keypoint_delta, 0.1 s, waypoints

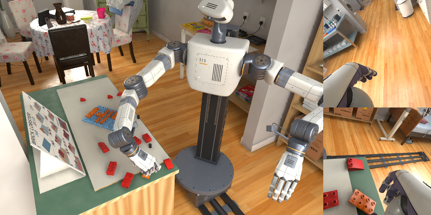R -74 842 712, -8 98 16, 95 12 -28, 27, tips 16 18 107, 16 76 107, 7 43 74, -10 40 66, -22 40 60. L 416 761 570, 0 100 0, 58 0 82, 96, tips 15 12 123, 21 -106 124, 4 -106 125, -13 -107 122, -28 -104 102. Base. Camera 888, 0 58 81, 100 1 0

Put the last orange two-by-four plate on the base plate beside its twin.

R500516500496500501504501499t500499500i500500500m500501501r500500499l500500499 L500500500 B500500500
